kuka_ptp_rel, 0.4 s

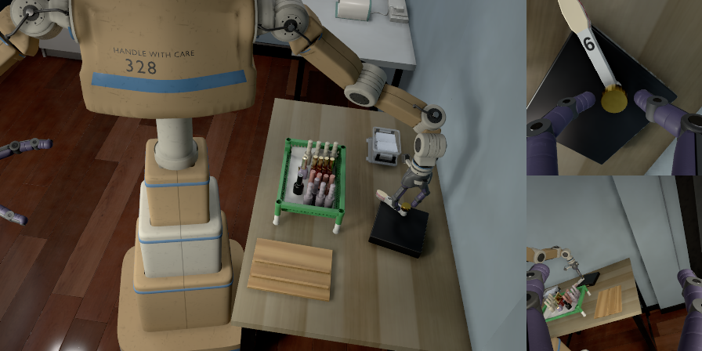R joints 34 49 -3 87 -78 38 154, 427 -246 478, 23 97 -7, 87 -24 -43, 126, tips 0 -74 146, 0 74 147. L joints 2 48 43 36 -66 -55 -73, 175 676 68, 0 0 -100, -19 98 0, 39, tips 0 28 146, 0 -27 147. Torso joints 633. Base. Camera 1113 33 1123, -71 15 -69, 14 99 7

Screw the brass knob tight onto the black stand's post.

L: PTP_REL {A1 -2.66, A2 -0.68, A3 3.15, A4 6.72, A5 -6.33, A6 -1.81, A7 7.58}
L: GRIP(40.2)
L: SET_thumb({thumb_x 0.0, thumb_y -0.1, thumb_z 1.0})
